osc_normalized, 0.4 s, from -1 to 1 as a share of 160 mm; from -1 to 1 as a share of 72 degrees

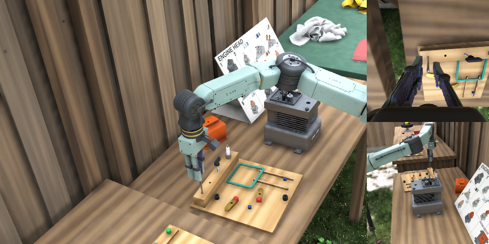R 549 512 138, 0 0 -100, 40 -92 0, 22. Base. Camera -441 1065 1088, 73 -39 -56, -53 -84 -11

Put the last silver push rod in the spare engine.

[0.000, 0.000, -0.073, 0.000, 0.000, 0.000, 0.63, 0.000, 0.000, 0.000]
